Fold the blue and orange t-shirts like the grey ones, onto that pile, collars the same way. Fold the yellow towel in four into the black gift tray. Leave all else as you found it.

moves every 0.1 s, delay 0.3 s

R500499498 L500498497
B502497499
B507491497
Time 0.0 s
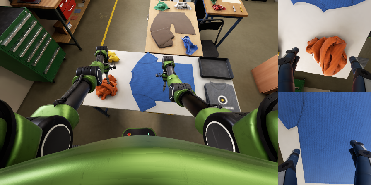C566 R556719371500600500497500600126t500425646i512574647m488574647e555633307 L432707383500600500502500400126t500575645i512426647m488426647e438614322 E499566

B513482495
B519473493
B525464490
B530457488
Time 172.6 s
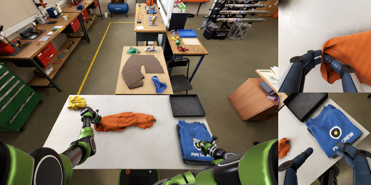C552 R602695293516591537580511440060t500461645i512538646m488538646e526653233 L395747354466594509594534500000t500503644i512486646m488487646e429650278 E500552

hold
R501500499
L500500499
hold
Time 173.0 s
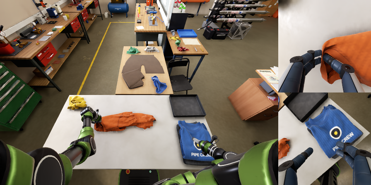C552 R602695293516591537580511440060t500461645i512538646m488538646e527653233 L395747354466594509594534500000t500503644i512486646m488487646e429650278 E500552

Lt500477484i500518492m500522490
Lt500496495i500505497m500507496
L501498499t500519501i500490501m500489500
Lt500527501i500483501m500482500
Lt500529502i500482502m500480501
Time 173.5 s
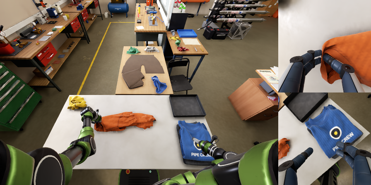C552 R602695293516591537580511440060t500461645i512538646m488538646e527653233 L395747354466594509594534500000t500504644i512486645m488488646e429650278 E500552

Lt500515501i500490501m500489501
Lt500505500m500496500
Lt500499500
Lt500499500
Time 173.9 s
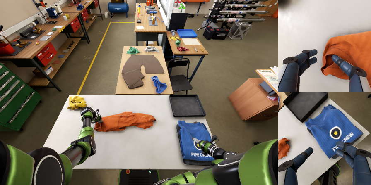C552 R602695293516591537580511440060t500461645i512538646m488538646e527653233 L396747354466594509594534500043t500531645i512471646m488471646e429650278 E500552

L501499499
hold
L502499499
hold
L502499499
hold
L502498499
L501493498
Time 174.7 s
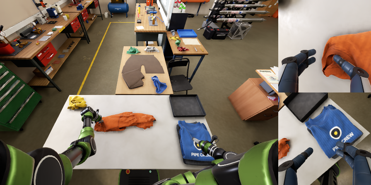C552 R602695293516591537580511440060t500461645i512538646m488538646e527653233 L396747354466594509594534500045t500532645i512469647m488469646e429650278 E500552

L499484496
L498477494500500500500
L497473492
L498476492
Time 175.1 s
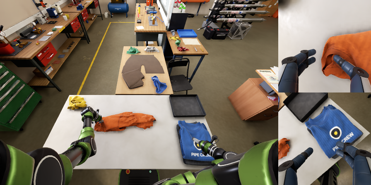C552 R602695293516591537580511440060t500461645i512538646m488538646e527653233 L396747354466594509594534500045t500532645i512469647m488469646e430650277 E500552

hold
hold
hold
hold
